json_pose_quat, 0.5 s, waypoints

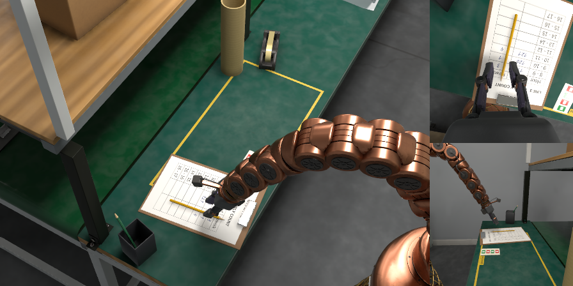R 660 121 77, 45 6 -89, 37 -92 12, 30. Camera 210 864 1521, 30 -52 -80, -87 -50 -1
{"arm": {"position": [0.660, 0.121, 0.077], "rotation": [0.015, 0.952, 0.195, 0.235], "gripper": 0.030}}

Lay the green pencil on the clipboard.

{"arm": {"position": [0.688, 0.156, 0.098], "rotation": [0.071, 0.842, 0.473, 0.250]}}
